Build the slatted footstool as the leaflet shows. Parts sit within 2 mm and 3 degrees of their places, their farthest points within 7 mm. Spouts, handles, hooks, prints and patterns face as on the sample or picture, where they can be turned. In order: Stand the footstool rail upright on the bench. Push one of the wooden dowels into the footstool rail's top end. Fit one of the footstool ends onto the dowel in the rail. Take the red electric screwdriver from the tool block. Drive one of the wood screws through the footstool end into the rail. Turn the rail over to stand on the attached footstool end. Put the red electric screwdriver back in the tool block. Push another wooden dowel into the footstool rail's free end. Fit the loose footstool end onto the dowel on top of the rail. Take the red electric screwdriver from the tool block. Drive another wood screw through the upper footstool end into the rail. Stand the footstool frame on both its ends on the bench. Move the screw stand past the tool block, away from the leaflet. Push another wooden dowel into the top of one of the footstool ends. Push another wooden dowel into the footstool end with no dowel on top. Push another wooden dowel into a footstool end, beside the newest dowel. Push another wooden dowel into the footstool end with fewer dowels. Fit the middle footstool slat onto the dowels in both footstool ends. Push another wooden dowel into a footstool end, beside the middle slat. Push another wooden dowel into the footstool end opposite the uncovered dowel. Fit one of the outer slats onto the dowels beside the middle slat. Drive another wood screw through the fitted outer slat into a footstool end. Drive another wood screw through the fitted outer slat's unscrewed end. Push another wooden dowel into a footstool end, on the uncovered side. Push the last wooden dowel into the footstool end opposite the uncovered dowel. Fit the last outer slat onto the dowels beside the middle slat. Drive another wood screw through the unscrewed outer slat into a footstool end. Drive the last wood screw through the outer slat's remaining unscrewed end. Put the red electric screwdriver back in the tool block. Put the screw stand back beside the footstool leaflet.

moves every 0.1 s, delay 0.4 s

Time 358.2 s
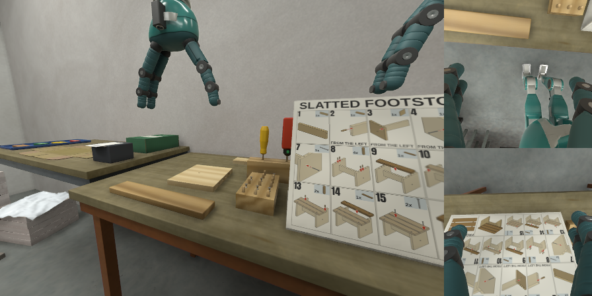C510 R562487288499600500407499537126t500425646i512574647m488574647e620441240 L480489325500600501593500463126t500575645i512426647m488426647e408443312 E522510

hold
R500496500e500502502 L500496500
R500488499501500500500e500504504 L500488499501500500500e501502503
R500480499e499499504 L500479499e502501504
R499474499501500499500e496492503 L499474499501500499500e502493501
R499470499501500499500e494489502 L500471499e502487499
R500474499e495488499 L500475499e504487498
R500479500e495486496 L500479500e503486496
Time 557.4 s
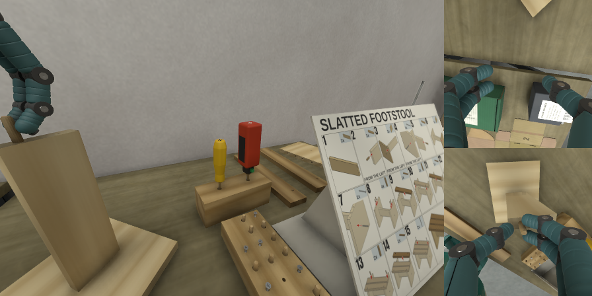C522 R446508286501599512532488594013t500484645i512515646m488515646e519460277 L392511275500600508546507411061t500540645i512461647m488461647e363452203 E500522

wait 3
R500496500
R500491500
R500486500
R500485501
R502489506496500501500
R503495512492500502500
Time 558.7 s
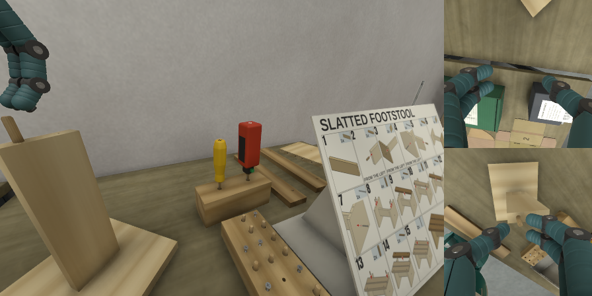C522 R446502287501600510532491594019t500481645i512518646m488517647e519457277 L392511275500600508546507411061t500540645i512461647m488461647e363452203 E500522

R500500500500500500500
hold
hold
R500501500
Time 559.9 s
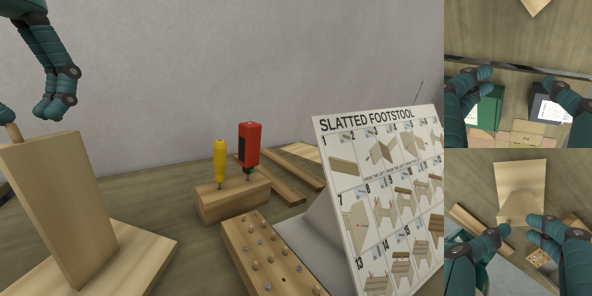C522 R447505292498600496533504594017t500483644i512518646m488517647e520461277 L392511275500600508546507411061t500540645i512461647m488461647e363452203 E500522

R501516502t500492505
R501514502t500491505
Rt500489506
Rt500488506
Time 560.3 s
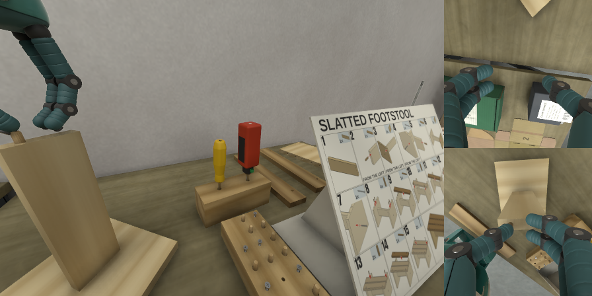C522 R446508291498600496533505594014t500486642i512518646m488517647e519463277 L392511275500600508546507411061t500540645i512461647m488461647e363452203 E500522

Rt500487507
Rt500486507
Rt500485507
R501512503t500484506
R501509504t500484506
R501507504t500484505
R501505502t500485505
R500502501
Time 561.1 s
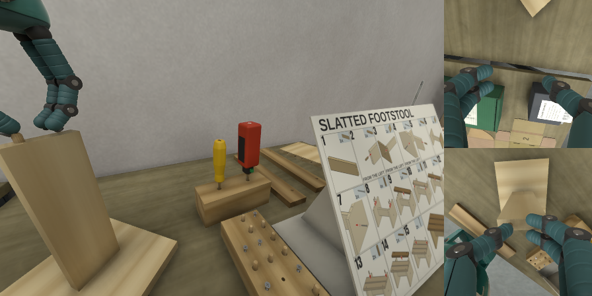C522 R446508291498600496533505594015t500485644i512518646m488517647e520463278 L392511275500600507546507411061t500540645i512461647m488461647e363452203 E500522

R499500499t500489503
Rt500502499
R500498500t500510496
Rt500511496
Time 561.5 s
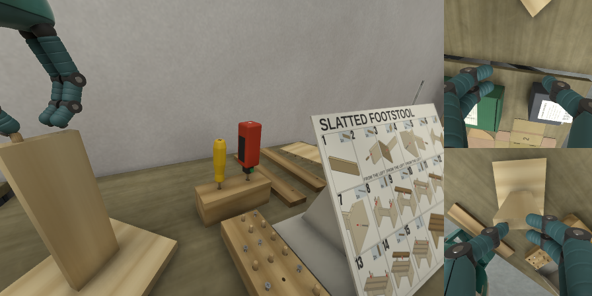C522 R447507293498600496533504594021t500479647i512518646m488517647e520462277 L392511275500600507546507411061t500540645i512461647m488461647e363452203 E500522

Rt500508497
R500501500
Rt500502499
R500500499t500493500i500509500m500509500 L500496500
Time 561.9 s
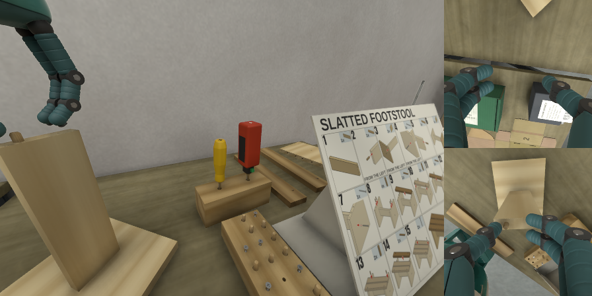C522 R447507292499600497533503594028t500472649i512518646m488517647e519462277 L392511275500600508546507411061t500540645i512461647m488461647e363452203 E500522

R500498496499500501500t500484500i500517500m500518500 L500487500
R500492496498500502500t500476500i500524500m500525500 L501480500
R502485500t500473500i500528500m500528500 L501478499e500502503
R511481506500502500500t500472500i500529500m500528500 L500483500
